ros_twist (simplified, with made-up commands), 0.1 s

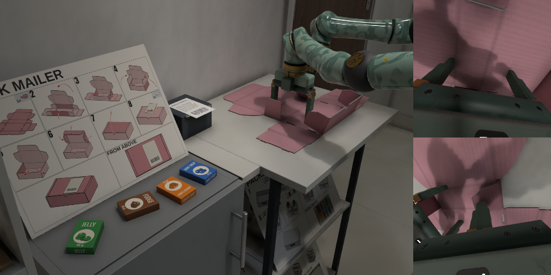R 635 -82 41, 1 36 -93, -2 -93 -36, 0. L 620 31 15, 0 0 -100, -100 2 0, 110. Base. Camera 72 1045 542, 58 -65 -49, -75 -66 -1

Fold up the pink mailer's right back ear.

right_twist: {linear: {x: -0.004, y: 0.019, z: -0.045}, angular: {x: 0.13, y: 0.00, z: -0.01}}
right_gripper: {position: 0.000}
left_twist: {linear: {x: 0.000, y: 0.000, z: 0.000}, angular: {x: 0.00, y: 0.00, z: 0.00}}
left_gripper: {position: 0.110}
cmd_vel: {linear: {x: 0.000, y: 0.000}, angular: {z: 0.00}}
